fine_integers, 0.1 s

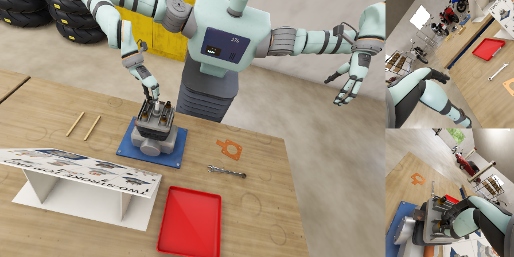R 450 -225 225, 5 8 -99, 54 84 10, 9, tips 13 26 105, 20 48 105, 6 49 105. L 391 329 397, 0 0 -100, -100 0 0, 81, tips 13 10 103, 18 -89 104, 3 -90 105. Base. Camera 868 -106 665, -60 8 -79, -14 97 20
45033,-22451,22549,8776,29847,1503,947,1281,2615,10457,1982,4766,10543,572,4879,10526,39099,32900,39707,22208,-22203,-26,8060,1272,1031,10332,1783,-8903,10426,340,-8952,10525,0,0,0

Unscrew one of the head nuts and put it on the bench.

45053,-22454,22519,3883,31045,1149,0,1281,3115,10357,1982,4666,10443,472,4479,10426,39116,32887,39704,22212,-22207,-51,8060,1270,1031,10332,1783,-8903,10426,340,-8952,10525,1,5,-1
